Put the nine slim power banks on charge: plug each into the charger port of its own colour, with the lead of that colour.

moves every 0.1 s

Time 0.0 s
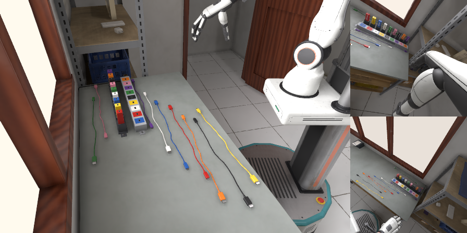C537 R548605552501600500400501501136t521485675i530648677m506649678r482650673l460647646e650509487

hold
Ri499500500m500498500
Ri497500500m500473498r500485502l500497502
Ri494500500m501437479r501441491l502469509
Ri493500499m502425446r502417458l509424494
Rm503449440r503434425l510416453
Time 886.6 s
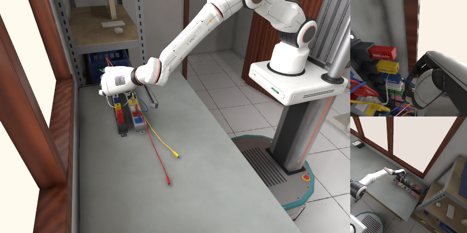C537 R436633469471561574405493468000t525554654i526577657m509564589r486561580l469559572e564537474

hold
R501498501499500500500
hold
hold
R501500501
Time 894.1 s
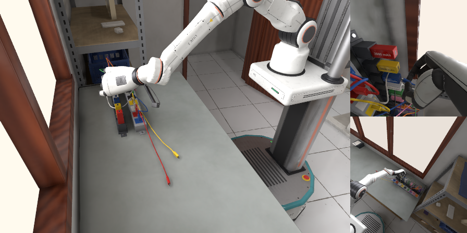C537 R436633469468559574407493465000t525554654i527577656m509564589r486561580l469559572e564536474

hold
R501501500
R501500500
R501500501
hold
hold
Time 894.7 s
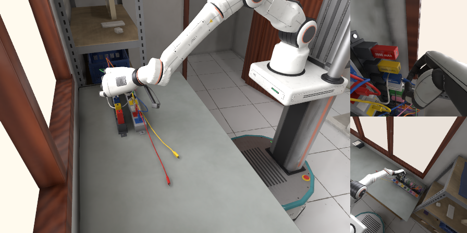C537 R436634469468559574407493465000t525554654i527577656m509564589r486561580l469559572e564536474

hold
R501499499504500502500
R502499498509500503500
R502500497511500504500
R502499498511500504500
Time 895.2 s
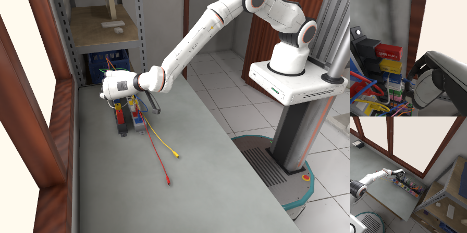C537 R436634468466548581407493464000t525554654i527577656m509564589r486561580l469559572e563540471

R502499498512500504500
R502500498511500503500
R501500499507500502500
hold
R501499501
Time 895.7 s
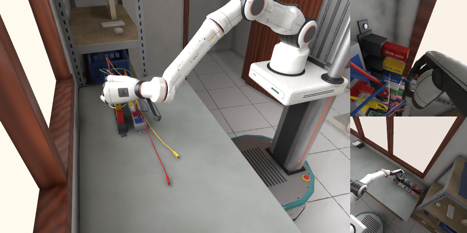C537 R436633467464536586407495463000t525554654i527577656m509564589r486561580l469559572e562545468

hold
hold
R501500500502500501500
R501500500505500502500
R502501499506500502500
R502501499506500502500
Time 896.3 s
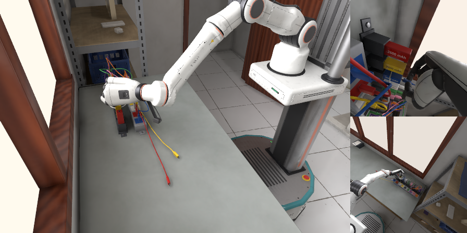C537 R436633467463530588407495463000t525554654i527577656m509564589r486561580l469559572e562547467

hold
hold
hold
R500500502500502499500
R500500502500505499500
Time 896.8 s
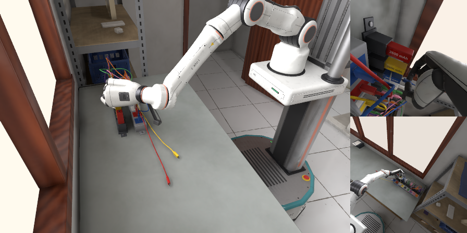C537 R437633467464527589407495464000t525554654i527577656m509564589r486561580l469559572e562549466

R499500501500506499500
R500501501501506499500
hold
hold
R501500501
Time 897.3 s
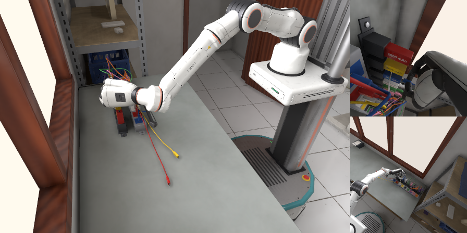C537 R437633467471527592404497471000t525554654i527577656m509564589r486561580l469559572e560554464

hold
Rt504518491i503481488
R501501501502500501500t504522489i504477485
R500501501504499502500t505523488
R501501501505498502500i505477484
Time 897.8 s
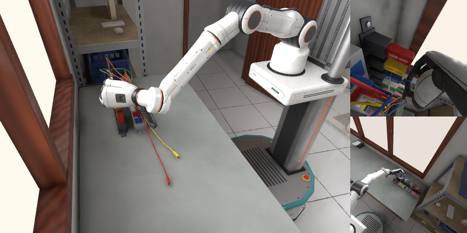C537 R436632467470524592405496470000t525555654i527577656m509564589r486561580l469559572e560555464

R502502501505497502500
R503502501505498501500
R504502500504499501500
R503502499504499502500
R503503499504499502500
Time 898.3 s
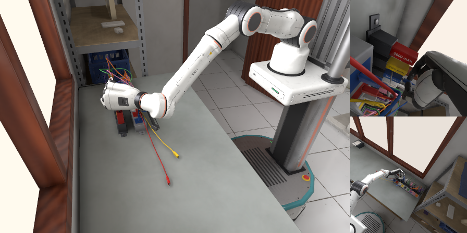C537 R437632466467517593406496467000t525555654i526577656m509564589r486561580l469559572e560557463

R502504499503499502500
R501504499503499502500
R501505501502500502500
hold
R502506503501500501500
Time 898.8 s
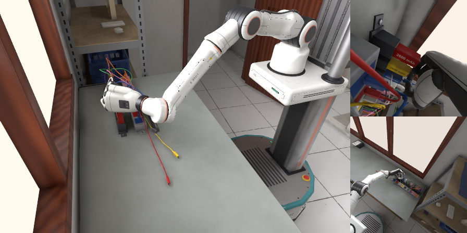C537 R437632466466511593406494466000t524555654i526577656m509564589r486561580l469559572e560559462

R503506503501500501500
hold
R502506502501500500500
hold
hold
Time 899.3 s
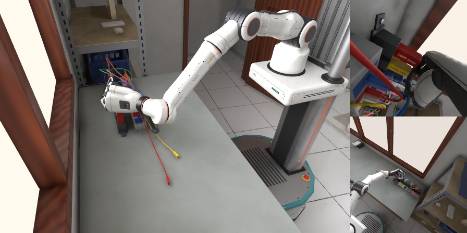C537 R437632466465509593406493466000t524555653i526577656m509564589r486561580l469559572e560560462

hold
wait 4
R502504502500499498500
R502501502499498497500
R501500502500497497500
R501499502501497498500
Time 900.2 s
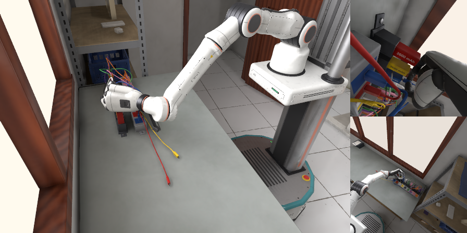C537 R437632466463511592407495463000t525555654i526577656m509564589r486561580l469559572e560557463

R501498502
R501497502500499499500
R500497501
hold
R501499501
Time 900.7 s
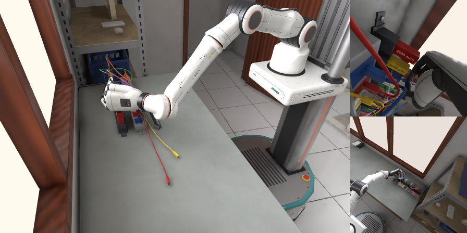C537 R437631466462511592408497462000t525555654i526577656m509564589r486561580l469559572e561555463

hold
hold
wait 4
R501500502498500501500
R501501502496500501500
hold
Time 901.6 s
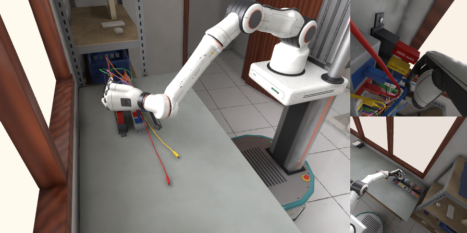C537 R437632466461514591408495462000t525555654i526577656m509564589r486561580l469559572e561554464

hold
R501499501499500500500
R501500502
R500501502
R500503501
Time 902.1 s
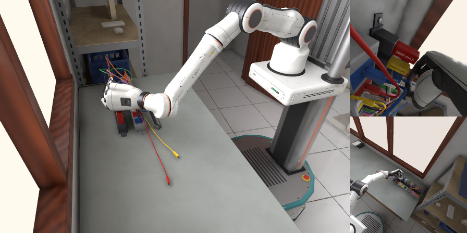C537 R437632466461514591408494462000t525555654i526577656m509564589r486561580l469559572e561554464

R501504501
hold
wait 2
R501502502
R501501502
hold
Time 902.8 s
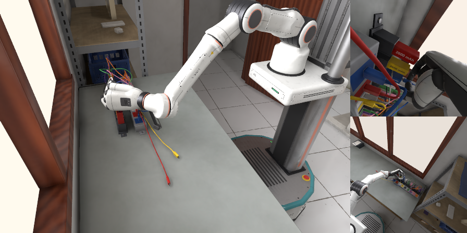C537 R437632466461515591408494462000t525555654i526577656m509564589r486561580l469559572e561554464

R503500502
hold
R501499500
R501499499
R501501500
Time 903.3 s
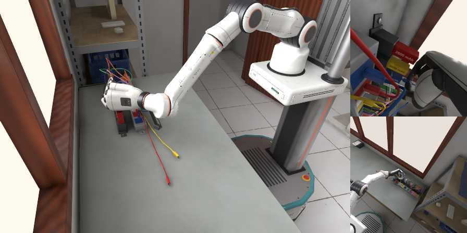C537 R437632466461515591408495462000t525555654i526577656m509564589r486561580l469559572e561554464

R501502501
hold
R501502501
hold
R500500500
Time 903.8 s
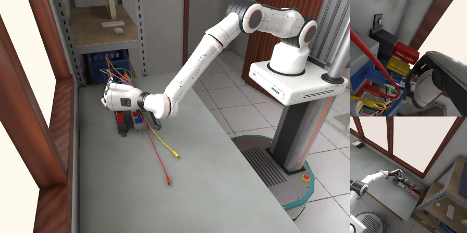C537 R437632466461514591408494462000t525555654i526577656m509564589r486561580l469559572e561554464

hold
R500500502
R499499503
R500500502
R501501501
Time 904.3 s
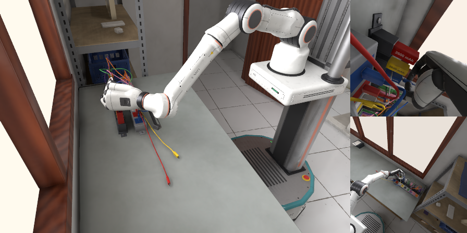C537 R436632466461515591408495462000t525555654i526577656m509564589r486561580l469559572e561554464

R501502501
R500502502
hold
R501501503
R502500504
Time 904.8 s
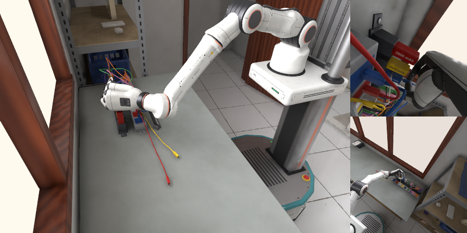C537 R436632466461515591408495462000t525555654i526577656m509564589r486561580l469559572e561555464

hold
R501499503
hold
R502499502
R503498502
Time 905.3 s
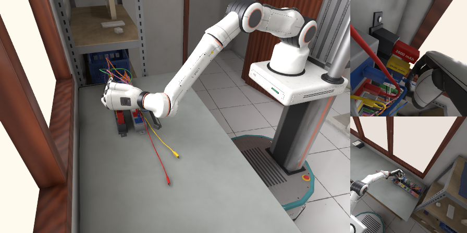C537 R437632467461515591408495462000t525555654i526577656m509564589r486561580l469559572e561554464

R503499501
R501501501
R500503501
hold
R501502501
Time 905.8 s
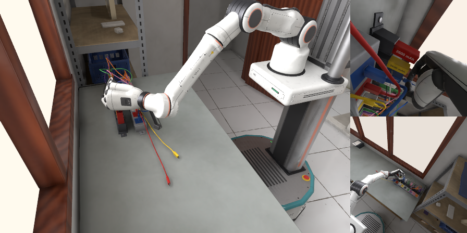C537 R437632467461514591408494462000t525555654i526577656m509564589r486561580l469559572e561554464

hold
R502500501
R503500501
hold
R501499499
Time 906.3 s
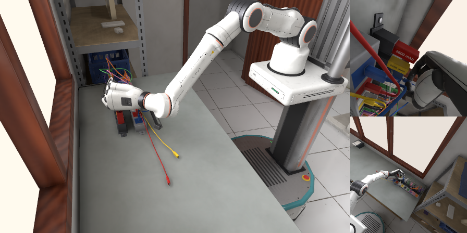C537 R437632466461515591408494462000t525555654i526577656m509564589r486561580l469559572e561553464

R500500499
R501501500
R501502501
hold
hold
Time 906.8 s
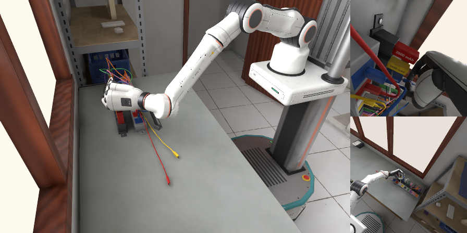C537 R437632466461514591408494462000t525555654i526577656m509564589r486561580l469559572e561554464

R501500499
R500500499
hold
R500499500
R500499500
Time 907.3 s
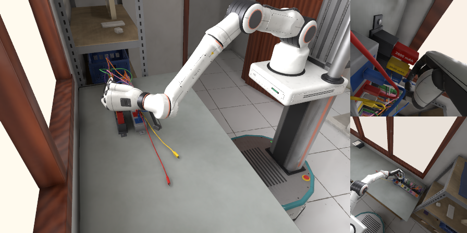C537 R437632466462514591408495462000t525555654i526577656m509564589r486561580l469559572e561554463

hold
R499498501
R499499501
R500500500
R501502501
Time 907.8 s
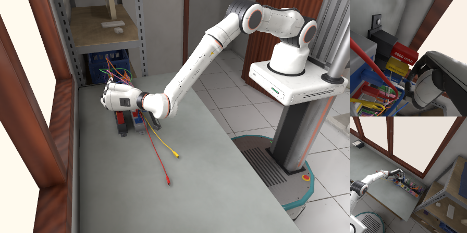C537 R436632465461514591408495462000t525555654i526577656m509564589r486561580l469559572e561555463

hold
hold
hold
R500500502
R500500503
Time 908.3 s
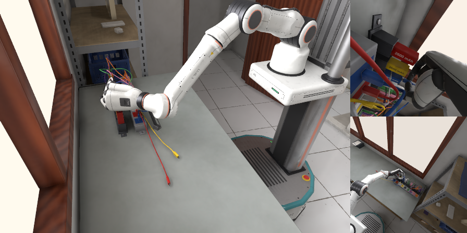C537 R436632466461515591408495462000t525555654i526577656m509564589r486561580l469559572e561555464

hold
R500499502
R500499502
R500498503
R501498504
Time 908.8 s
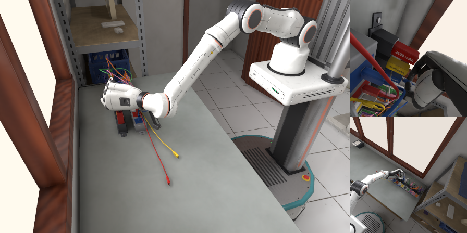C537 R436632466461515591408495462000t525555654i526577656m509564589r486561580l469559572e561554464

R501499503
R500501501
R500502501
hold
R501502501
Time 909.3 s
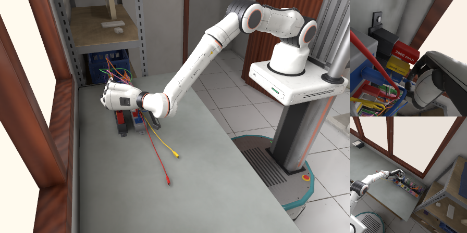C537 R436632467461514591408495462000t525555654i526577656m509564589r486561580l469559572e560554464

R501501501
R502500503
hold
R502500503
R502499502t504522489
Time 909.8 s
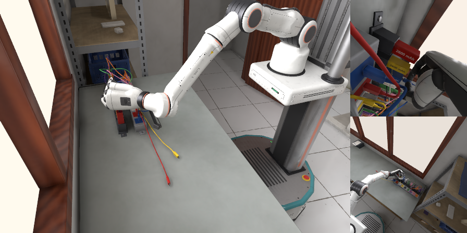C537 R437632467461515591408495462000t525555654i526577656m509564589r486561580l469559572e561554464

hold
R501501502
R500502502
hold
R501502501
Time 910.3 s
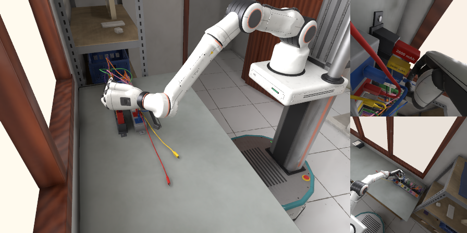C537 R436632467461515591408494462000t525555654i526577656m509564589r486561580l469559572e561554464

R502501502
R503500502
R502501502
hold
R501502501
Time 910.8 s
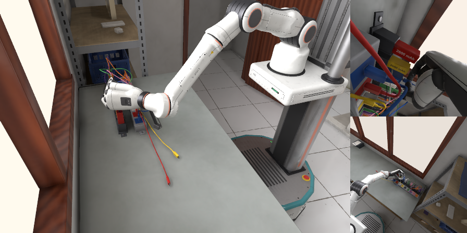C537 R437632467461515591408494462000t525555654i526577656m509564589r486561580l469559572e561554464

R501503501
hold
R502502502
R503501502
R502501501
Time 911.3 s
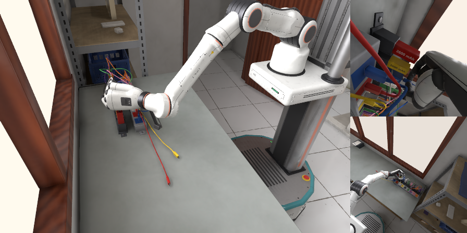C537 R437632467461515591408494462000t525555654i526577656m509564589r486561580l469559572e561554464

R501502501
hold
R502503502
hold
R503502501
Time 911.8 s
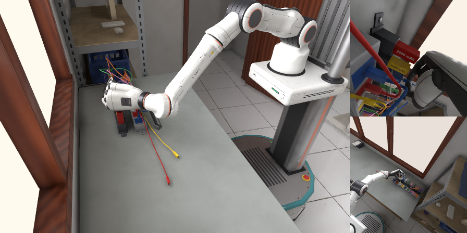C537 R437632467461515591408494462000t525555654i526577656m509564589r486561580l469559572e561554464

R502501501
R501502501
hold
R501503501
hold
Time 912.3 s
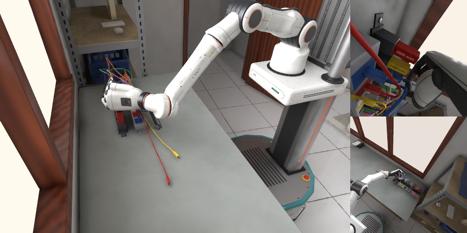C537 R437632466461514591408494462000t524555654i526577656m509564589r486561580l469559572e561554464

R502502501
R503501501
hold
R501502500
hold
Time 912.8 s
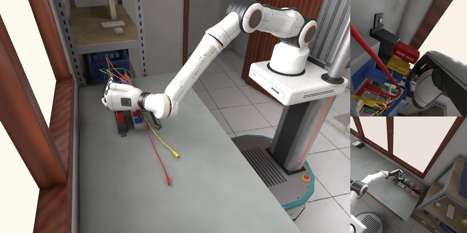C537 R437632466461514591408494462000t525555654i526577656m509564589r486561580l469559572e561554464

R502503501
hold
R502502500
R502501499
R502502500
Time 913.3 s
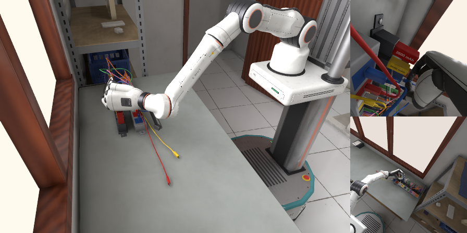C537 R437632466461514591408494462000t525555654i526577656m509564589r486561580l469559572e561554464

hold
R501503501
hold
hold
R502501499
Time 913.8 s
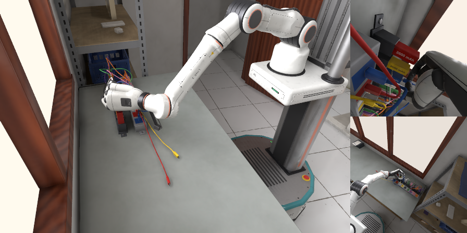C537 R437632466461514591408494462000t524555654i526577656m509564589r486561580l469559572e561554464

hold
R501501500
R501502501
hold
R502503501
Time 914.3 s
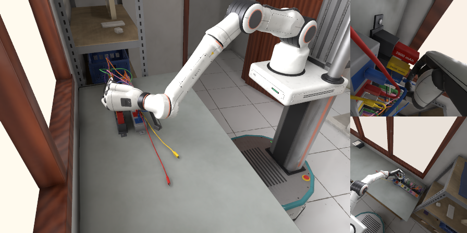C537 R437632466461514591408494462000t524555654i526577656m509564589r486561580l469559572e561554463

R502503500
R501501499
R501501498
R501501498
R500500499
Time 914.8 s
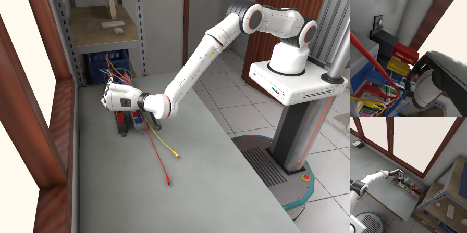C537 R437632465462514591408495462000t524555654i526577656m509564589r486561580l469559572e561555463

R500500499
R500499499
hold
R500500499
R500501500
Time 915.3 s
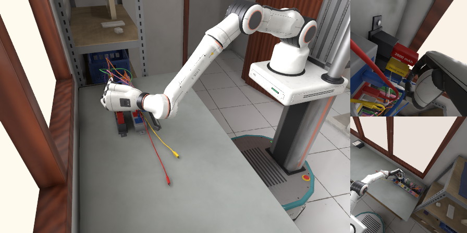C537 R436632465462514591408495462000t524555654i526577656m509564589r486561580l469559572e561555463

R500502500
R501502500
hold
R501500501
R500500502
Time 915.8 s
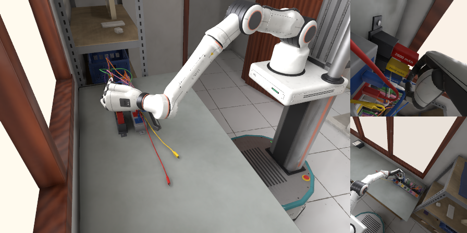C537 R436632465461514591408495462000t524555654i526577656m509564589r486561580l469559572e561555463

hold
R500499502
R499499502
R500501501
hold
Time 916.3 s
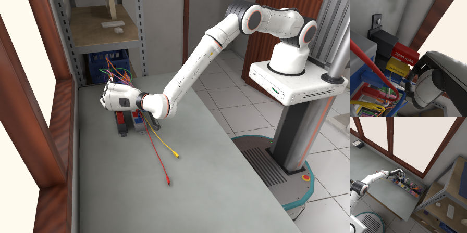C537 R436632466461514591408495462000t524555654i526577656m509564589r486561580l469559572e560555464

R502502501
R501502501
R500501502
R501500502
hold
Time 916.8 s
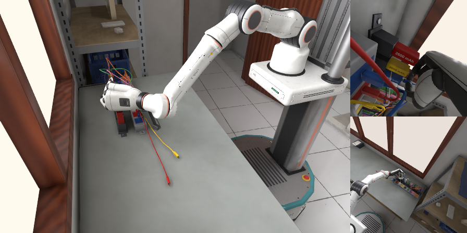C537 R436632466461515591408495462000t524555654i526577656m509564589r486561580l469559572e560555464

R502501501
R501502501
R501503501
hold
R500501503
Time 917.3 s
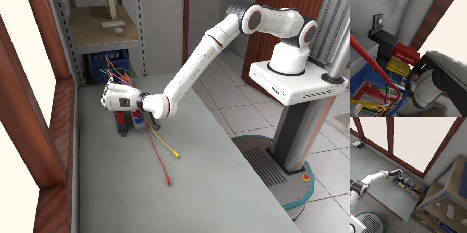C537 R436632466461514591408495462000t523555654i526577656m509564589r486561580l469559572e560555464

R501500502
R502501502
R502502501
R501503501
hold
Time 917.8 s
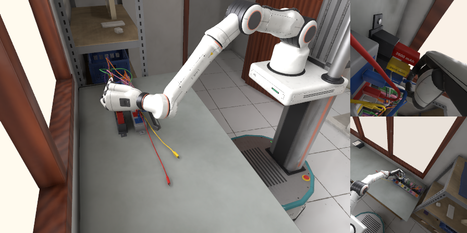C537 R436632466461514591408494462000t523555654i526577656m509564589r486561580l469559572e560555464

R501503503
R501501504
R501501503
R501502501
R502503501
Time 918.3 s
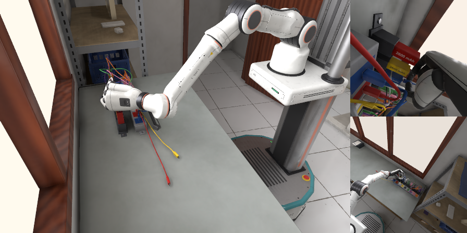C537 R436632466461515591408494462000t523555654i526577656m509564589r486561580l469559572e560555464

hold
R501503502
hold
hold
R502502503499500499500
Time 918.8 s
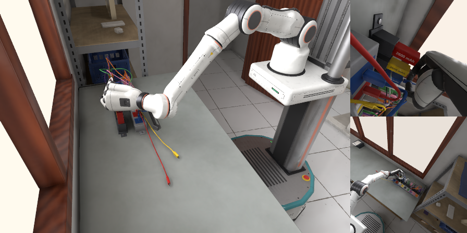C537 R436633466461515591408494462000t523555654i526577656m509564589r486561580l469559572e560555464

R503501504497499499500
R503500504494500497500
R502498505492501495500
R501499506490501495500
R501499505489500496500
